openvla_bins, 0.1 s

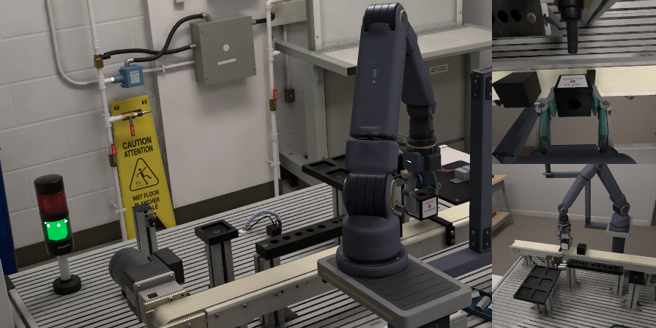R 399 89 1807, 8 94 34, 87 -23 43, 50. Camera 1687, -8 -94 -34

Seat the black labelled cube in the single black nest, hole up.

122 115 123 128 128 128 108
